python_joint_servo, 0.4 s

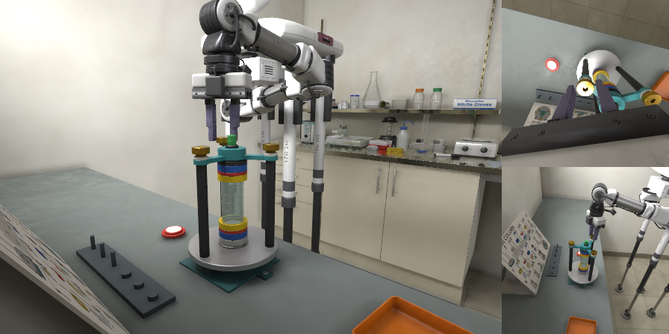R joints -86 102 76 94 77 103 148, 647 317 244, 0 0 -100, -37 93 0, 36. Torso joints 675. Base. Camera 1077 737 302, -76 -61 -20, -63 78 0
arm.servo_j([-1.507, 1.780, 1.323, 1.637, 1.338, 1.795, 2.575])
arm.gripper.move(0.036)
torso.move(0.675)
base.move(0.000, 0.000, 0.000)

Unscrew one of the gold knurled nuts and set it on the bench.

arm.servo_j([-1.507, 1.776, 1.321, 1.639, 1.342, 1.797, 2.629])
arm.gripper.move(0.019)
